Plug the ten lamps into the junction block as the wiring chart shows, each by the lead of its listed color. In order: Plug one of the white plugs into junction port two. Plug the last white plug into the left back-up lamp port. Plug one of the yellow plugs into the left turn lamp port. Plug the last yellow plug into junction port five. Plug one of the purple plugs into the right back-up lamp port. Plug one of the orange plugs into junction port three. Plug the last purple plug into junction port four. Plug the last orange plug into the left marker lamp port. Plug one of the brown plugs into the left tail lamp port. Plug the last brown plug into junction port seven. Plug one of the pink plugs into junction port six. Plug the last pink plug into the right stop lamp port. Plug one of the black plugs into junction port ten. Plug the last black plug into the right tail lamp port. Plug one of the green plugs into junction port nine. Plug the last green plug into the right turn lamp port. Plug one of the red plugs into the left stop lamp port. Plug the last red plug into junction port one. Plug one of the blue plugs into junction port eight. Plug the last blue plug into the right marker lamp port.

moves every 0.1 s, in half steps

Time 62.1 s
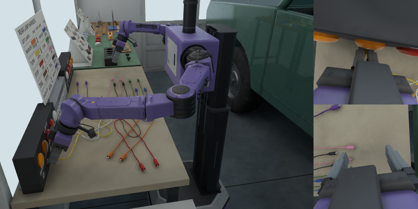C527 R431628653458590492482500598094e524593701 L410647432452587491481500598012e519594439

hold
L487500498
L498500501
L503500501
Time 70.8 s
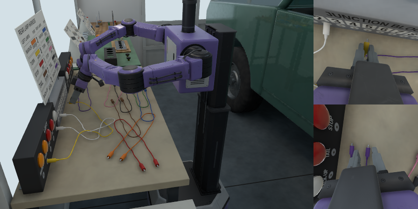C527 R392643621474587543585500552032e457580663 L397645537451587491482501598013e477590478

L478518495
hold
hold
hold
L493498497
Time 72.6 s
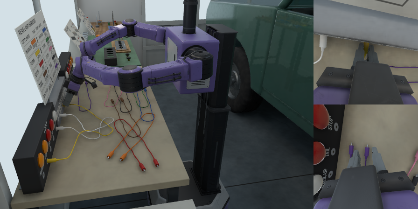C527 R393643621473586543585501552032e457581663 L389647536453588491481500598013e475592483

L502502499
L504502500
L503502501499500503511
L503500501500500500500
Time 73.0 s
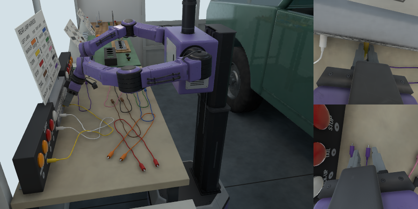C527 R392643621474587543585500552032e457581663 L389647536450586491481500598013e475592481

hold
hold
hold
hold
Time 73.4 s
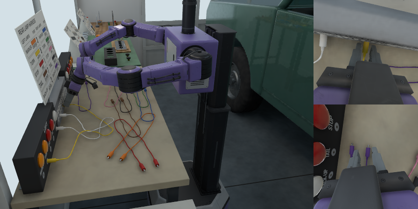C527 R392643621474587543585500552032e457581663 L390647536451587491481500598024e475592481

R500504500497506499497 L512484500
R500510500493514497497 L527468498500498500500
R503518501491522496500 L552454482500490500500e516474460
R503522501490528495500 L571454459500482500500e524472443
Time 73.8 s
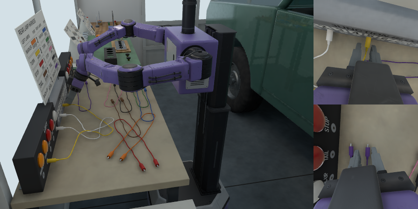C527 R392645621479588541589501545029e457581662 L395642535451586489478500598024e476589478

R504526500487532494500 L586462429500472500500e538472428
R503528498487532494500 L590472406500464500507e548474417
R503532498489526497500 L590484390500460500500e558478414
R502534499493516497500 L589490384499458498500e563478418
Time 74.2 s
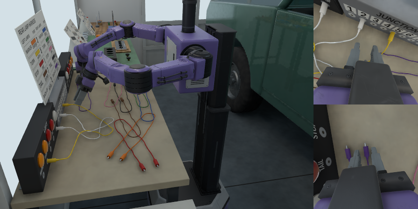C527 R393650621488592538596500529029e455582660 L410637519453586480460499592031e484585465

R500530500497508499500 L586496380499458498500e567484422
R500524500 L585498378499456498500e572488426
L583504375499456498500
R500506500500500500471 L583508375499456498500
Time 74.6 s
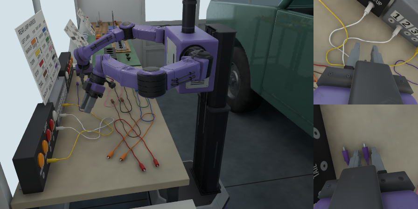C527 R393654621489592538596500527029e455584659 L424637499460586469439500579031e496583452

L582510376499458498500
L583512378499458498500e591506442
L582512376499458498500
R500498500 L582516376499456498500
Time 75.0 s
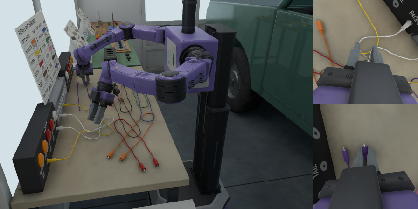C527 R393654621490592538596500527012e455584659 L437639479468586461422500563031e511583442

R502486499 L580516377500456500500
R501474497500496500500 L581518379500458500500
R500466496498486501500 L576518386500460500500
R499468494500474500500 L571518397499464498500
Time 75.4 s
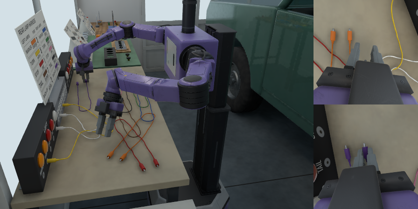C527 R393650621488592537595500531012e455582660 L450642459478586455409499542031e528584436

R499470491500464500500 L556516419499470498500
R498470489500456500500e511500522 L541512440499478498500
R500470484500452500500 L524506467e527508495
R500472484500450500500 L511502484e513506499
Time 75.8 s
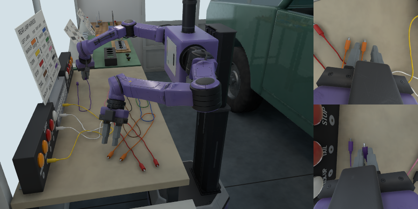C527 R393645619479592533584500554012e457582664 L457643449484586452405500531031e538585435

R501472478500450500500 L504500495500498500500e504506500
R502474476500450500500
R501476471500450500500
R501478471500452500500
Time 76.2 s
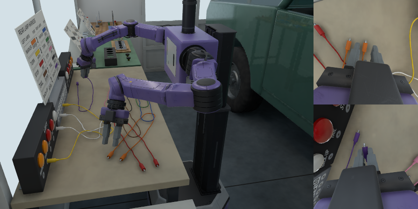C527 R393641615470592525565500576012e459582667 L457643449485586452405500531031e538586434

R502480468500452500500
R501484467500450500500
R499488463500450500500
R497492464500450500500
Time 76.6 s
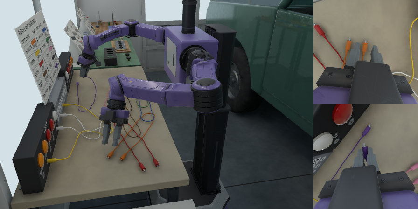C527 R393638609464592516541500591012e460582669 L457643449485586452405500531031e538586434

R494496464500450500500e503512505
R492502463498450501500e499520503
R488510465498450501500 Le500500500
R484514470498450501500
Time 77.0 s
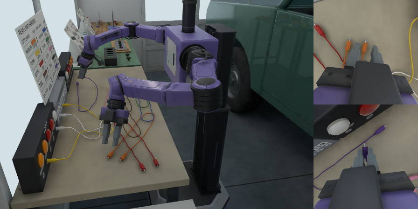C527 R391639603461592505513500599012e460584669 L457643449484586452405500531031e538585434

R481520476500450500500
R478520478500452500500
R474528481500460500500
R469532484500470500500
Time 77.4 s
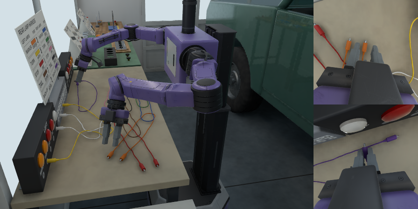C527 R387643599462592495487500599012e460588669 L457643449484586452405500531031e538586434

R467530487498482501500
R467528492
R478518495
hold
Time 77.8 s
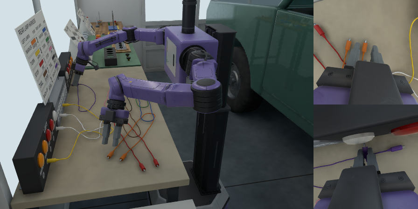C527 R382647598462592492481501598012e458590666 L457643449485586452405500531031e538586434

hold
hold
R492500498
R484500496
R476500496
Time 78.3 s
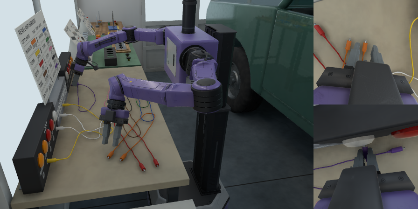C527 R381647597462592492481501598012e458590665 L457643449484586452405500531031e538586434

R474498495
R471498494
R468498494501500502500
R472498496
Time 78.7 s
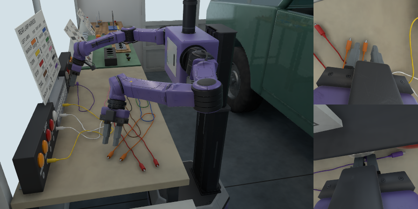C527 R378647597463593492481501598012e456590661 L458643449484586452405500531031e538586435

R475498497
hold
hold
hold
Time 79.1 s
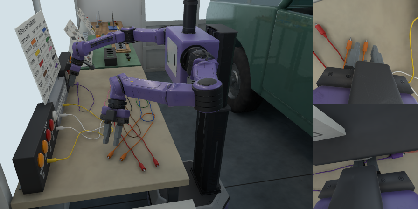C527 R377647596464593493481500598012e455590660 L458643449484586452405500531031e538586435

R493500500
R502500503
R504500502
R504500502499500503511
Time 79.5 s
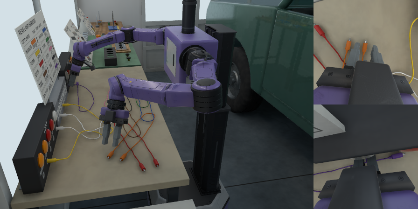C527 R377647596462592492481500598012e456590661 L457643449485586452405500531031e538586434

hold
hold
hold
L498500501
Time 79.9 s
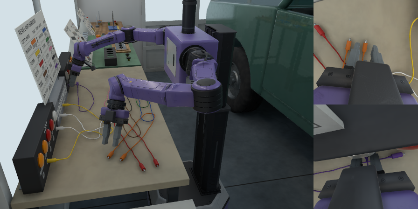C527 R378647597462592492481500598023e456590662 L457643449485586452405500531031e538586434

L500500500
hold
hold
R510480501 L500516500
R519464505500502500500e509492515 L500534500500502500500
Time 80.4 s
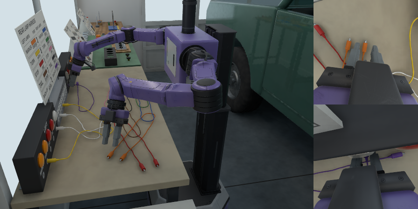C527 R378647597462592492481500598023e456589662 L457644449484586452405500531031e538586435

R526456508498510501500 L500548500
R531462512499520503500 L500550500
R528472516498532504500 L500542500500502500500
R527480518497540507507 L500530500
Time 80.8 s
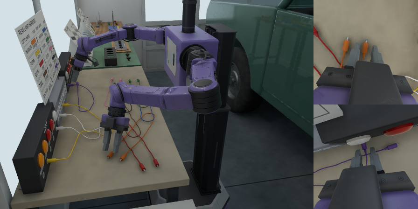C527 R383640599460591495490501600023e458587666 L457652449484586452405500532031e537587435

R525488522497544507500
R524494525497546507500 L501506502500500500470
R522498529498546508500e505496509
R518502534498546508500
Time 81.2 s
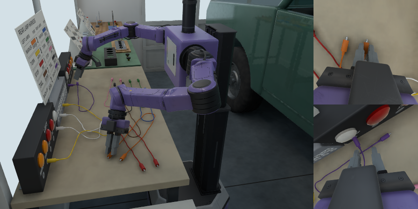C527 R387639603456590505517503599030e460585668 L457654449484586452405500532013e537587435

R512504535498546508500
R506506536500548507500 L498498501
R500508535500548507500 L498488504
R495510534500548507500 L494474509500502500500
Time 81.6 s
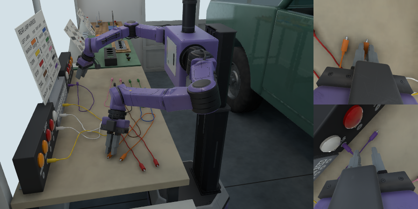C527 R388639609454587516543505590030e460584669 L457653449484586452405500532013e536587435

R489510532502546508500 L482458525500510500500
R485510533502546508500e488502479 L467444546500522500500e475494501
R481508530502546508500e485504474 L451440569500532500500e456492505
R478508530502546508500 L438442587500540500500
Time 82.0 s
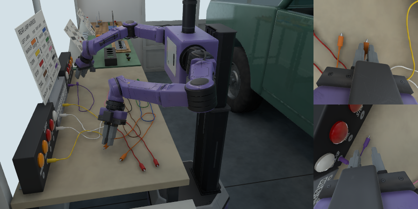C527 R386641614457585529565507576030e458584665 L452645456480586454409500541013e533586435

R478508525502544508500 L429448599500542500500
R480508521504540507500 L424456607500544500500
R484504517503532505500 L423462609500544500500
R488502512502522503500 L423470612501546502500e416490532
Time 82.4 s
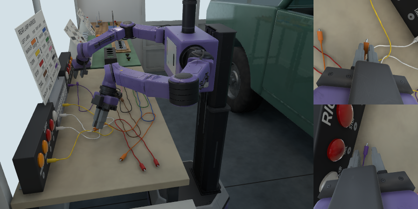C527 R383642618462583541581509558030e455583660 L440637473469586460422501562013e519582439

R495502508501512502500 L424476614501546502500
L424484614501546502500
L422492615501544502500
L421500613500544500500e420504553
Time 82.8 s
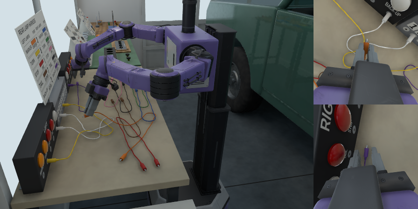C527 R382643619464583543584509554030e455583659 L427634492460586470441501581013e505581446

L421508613500544500500e424518555
L420516611501546502500
L416528604501546502500
L414540594501544502500
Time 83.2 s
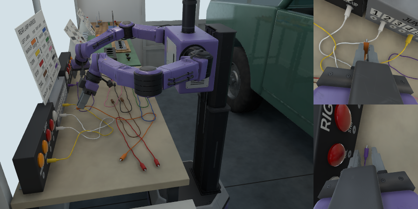C527 R382643619463583543584509554030e455583659 L413636510454587481463501593013e492583456

Re499500498 L417550571501536502500e451538555
L425552545501526502500e464538545
L440546520e476534533
L455534504e484524524
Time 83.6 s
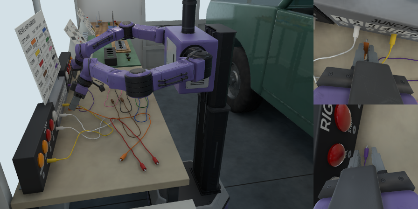C527 R382643619463583543584509554030e455583659 L400644520451587489480501598013e484589465

L475520497501502502500
hold
hold
hold
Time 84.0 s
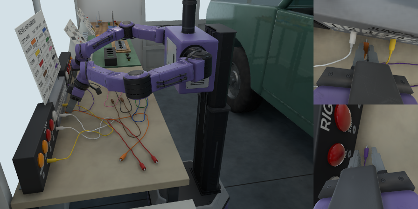C527 R382643619463583543584509554030e455583659 L397647520451586490481500598013e483591466

hold
hold
hold
hold
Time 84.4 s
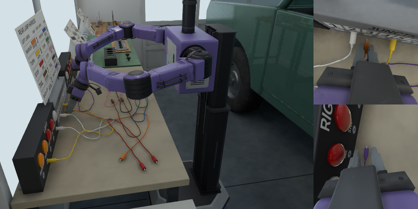C527 R382643619464583543584509554030e455583659 L397647520450586490481500598013e483591466

L492500498
L484500496
L476500496
L474500495
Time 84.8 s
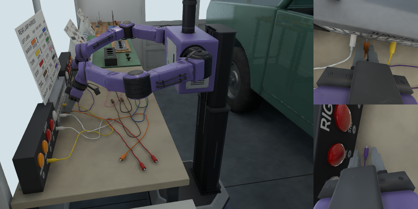C527 R382643619463583543584509554030e455583659 L395647519451586490481500598013e483591467

L469500495
L468500494
L470500493
hold
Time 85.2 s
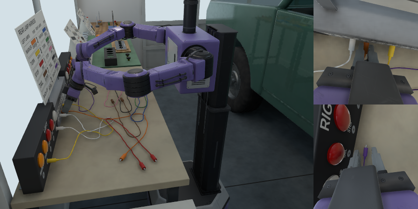C527 R383642619463582543584509554030e455583659 L393647519452587491481500598013e481591470

hold
hold
hold
L491500496
L502500499
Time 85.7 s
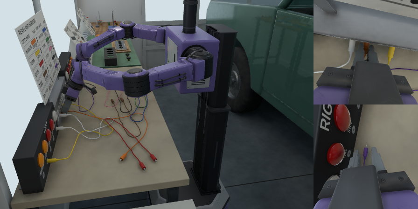C527 R383642619463582543584509554030e455583659 L392647519452587491481500598013e481591470

L504500500
L503500501499500503511e506504491
L503500501e502508499
Re501504502
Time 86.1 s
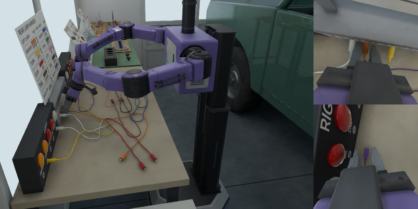C527 R382643619464583543584509554030e455583659 L393647519451587490481500598024e482591468

hold
hold
hold
hold
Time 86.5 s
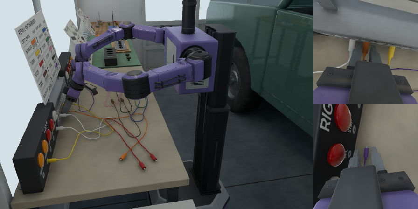C527 R382643619464583543584509554030e455583659 L393647519451587490481500598024e482592468

R496516498500502500500 L512484500
R492534498500504500500 L528468500
R489548497500504500500 L551456488500492500500
R489548497 L573454470500484500500
